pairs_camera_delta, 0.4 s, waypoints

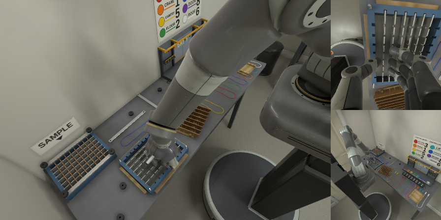R -11 201 723, -1 57 82, -75 -54 37, 15, tips 0 -22 177, 30 17 178, 0 16 178, -30 15 178. Base. Camera 1556, -7 -64 -77

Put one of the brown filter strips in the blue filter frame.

position x=-1 y=-9 z=-12 rotation rx=+0.1 ry=+0.1 rz=+0.0 grip=-2 thumb thumb_x=+0 thumb_y=+3 thumb_z=-1 index index_x=+0 index_y=-1 index_z=+0 middle middle_x=+0 middle_y=+0 middle_z=-1 ring ring_x=+0 ring_y=+1 ring_z=+0 | base forward=+0 left=+0 turn_left=+0.0
